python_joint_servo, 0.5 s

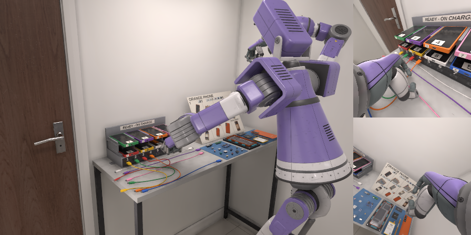R joints 17 126 27 114 112 -67 39, 400 -274 1331, 0 0 -100, 100 0 0, 11, tips 17 28 106, 17 66 108, 6 43 74, -10 40 66. L joints 58 55 -70 116 17 -88 130, 468 253 904, 30 -18 -94, -48 -88 1, 12, tips 18 -28 106, 17 -67 108, 6 -44 74, -10 -40 66. Torso joints 504. Base. Camera -479 1000 1428, 74 -61 -27, -63 -77 1
right.servo_j([0.301, 2.200, 0.472, 1.997, 1.963, -1.167, 0.677])
right.gripper.move(0.011)
right.move_thumb(0.017, 0.028, 0.106)
right.move_index(0.017, 0.066, 0.108)
right.move_middle(0.006, 0.043, 0.074)
right.move_ring(-0.010, 0.040, 0.066)
left.servo_j([1.009, 0.954, -1.225, 2.018, 0.298, -1.531, 2.265])
left.gripper.move(0.012)
left.move_thumb(0.018, -0.028, 0.106)
left.move_index(0.017, -0.067, 0.108)
left.move_middle(0.006, -0.044, 0.074)
left.move_ring(-0.010, -0.040, 0.066)
torso.move(0.504)
base.move(0.000, 0.000, 0.000)

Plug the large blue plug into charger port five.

right.servo_j([0.300, 2.201, 0.471, 1.997, 1.962, -1.166, 0.678])
right.gripper.move(0.012)
left.servo_j([0.994, 1.021, -1.326, 2.212, 0.222, -1.395, 2.133])
left.move_thumb(0.017, -0.027, 0.106)
